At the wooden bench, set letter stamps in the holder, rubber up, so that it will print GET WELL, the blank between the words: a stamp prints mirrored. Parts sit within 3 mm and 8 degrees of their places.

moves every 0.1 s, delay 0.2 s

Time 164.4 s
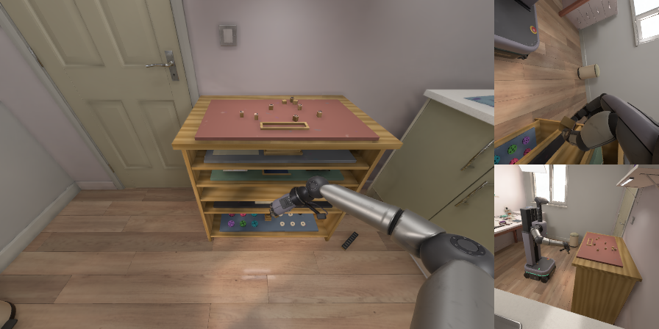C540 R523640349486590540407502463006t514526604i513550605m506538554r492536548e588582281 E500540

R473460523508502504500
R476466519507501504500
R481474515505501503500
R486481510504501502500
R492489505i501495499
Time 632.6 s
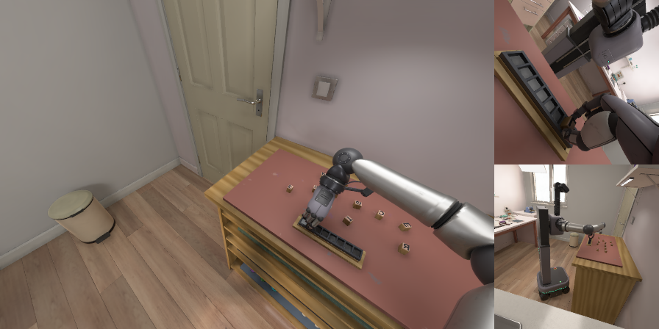C540 R544615321487599507438497422006t514527604i517553605m506538554r492536547e594570273 E500540

hold
R500500499i499480492m500500499r500500499
R500499499
hold
R499498500t503518493i503482493
Rt503515495i503485495m500500499
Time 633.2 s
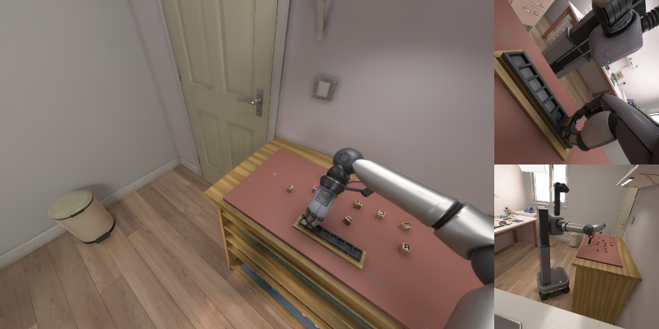C540 R544615321487599507438497422006t513527604i513553605m506538553r492536547e594570273 E500540

R499497500t503513496i502487496
Rt502516495i501483494
hold
Rt502514495i502486495
Rt502513496i502488496
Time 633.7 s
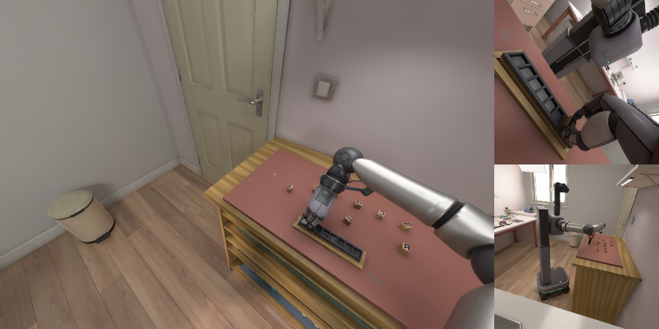C540 R544615321487599507438497422007t513526604i513553605m506538552r492536547e594570273 E500540

hold
R499499499t501514495i501487495
Rt502515495i502486495
hold
Rt503517494i503484494
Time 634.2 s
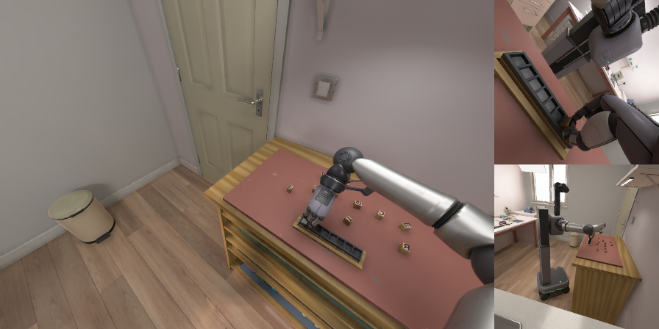C540 R544615321487599507438497422007t513526604i513553605m506538552r492536547e594570273 E500540

Rt502518493i502483493
Rt502520493i502482493
Ri503481493
hold
hold
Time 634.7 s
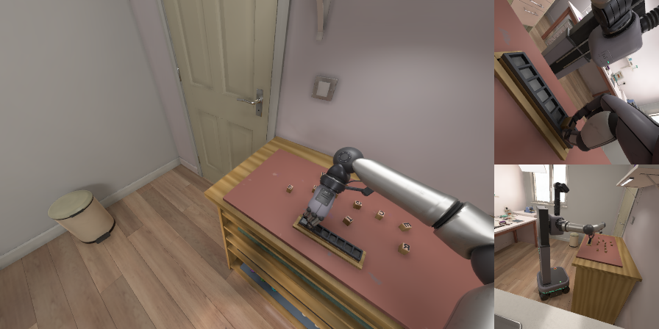C540 R544615321487599507438497422007t513526604i513553605m506538552r492536547e594570273 E500540

Rt502514495i502486495
Rt502512496i502488496
hold
Rt502514496i502487496
Rt502516495i503485495
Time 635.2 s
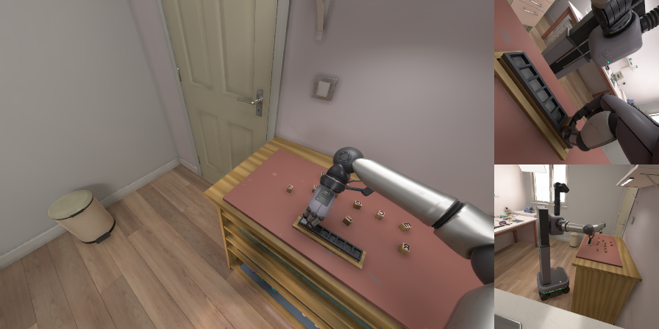C540 R544615321487599507438497422007t513526604i513553605m506538552r492536547e594570273 E500540

Rt502520493i503481493
R500499499501500501500t502521492i503480492
R500499499502500501500
R501499498503500503500t502519493i503482493
R501499497504500504500
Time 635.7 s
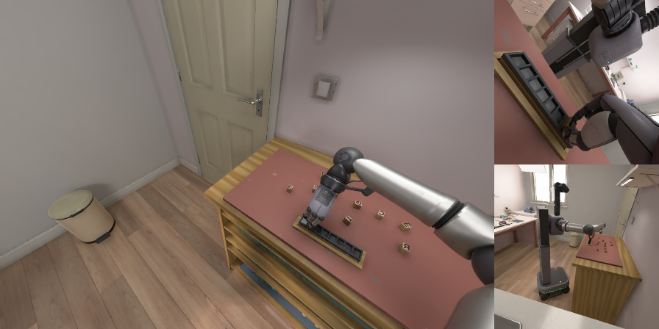C540 R544615321486599508438497422007t513526604i513553605m506538552r492536547e594570273 E500540

R502499497505500506500
R502499497505500506500t502518494
R502499497505500505500i503483494
R502499497504500504500t503517494
hold
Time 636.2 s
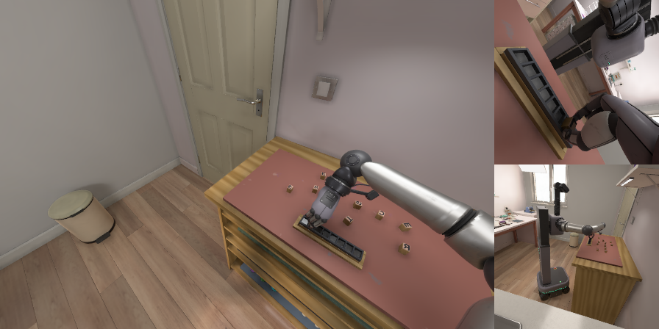C540 R545614321479597514438498422007t512526604i513553605m506538552r492536547e597571269 E500540

hold
hold
Rt503516495i503484494
hold
hold
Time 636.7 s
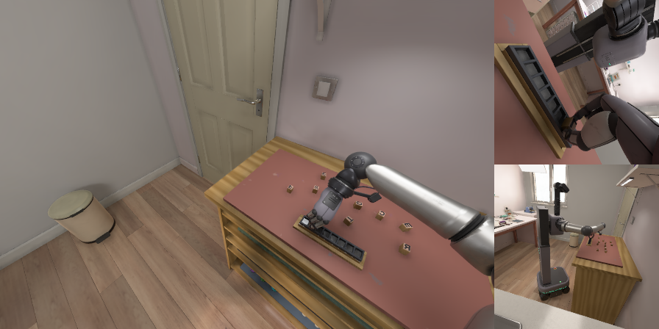C540 R545614320476596516438498421007t512526604i513553605m506538552r492536547e598572267 E500540

hold
R500499499500500500500
hold
hold
hold
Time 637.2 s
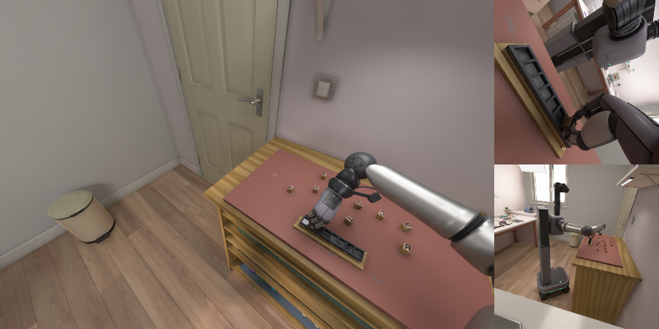C540 R545614320476596516438498421007t513526604i513553605m506538552r492536547e598572267 E500540

hold
R500500499498500497500
R499500500496500494500t501513496i501488496
R498500500494500490500t501511497i501489497
R497500500492500487500t501510497i501491497e490499517
R497500501491500486500t502509498i501491498
